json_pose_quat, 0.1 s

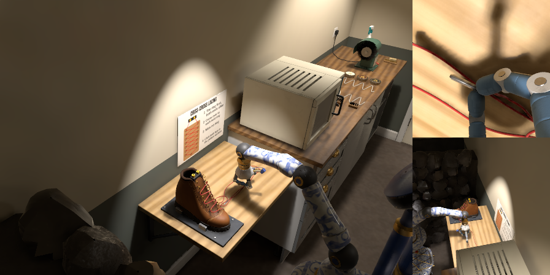R 585 -241 834, -4 -21 -98, 13 97 -21, 58, tips 0 -93 137, 8 -1 131, -9 -1 131. Base. Camera 121 1125 2038, 38 -75 -54, -87 -48 5
{"arm": {"position": [0.585, -0.241, 0.834], "rotation": [0.013, -0.069, -0.992, 0.107], "gripper": 0.058, "thumb": [0.000, -0.093, 0.137], "index": [0.008, -0.001, 0.131], "middle": [-0.009, -0.001, 0.131]}, "base": [0.000, 0.000, 0.000]}

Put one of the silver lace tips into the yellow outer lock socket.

{"arm": {"position": [0.585, -0.241, 0.844], "rotation": [0.014, -0.069, -0.992, 0.107], "gripper": 0.043, "index": [0.002, -0.001, 0.127], "middle": [-0.003, -0.001, 0.127]}}
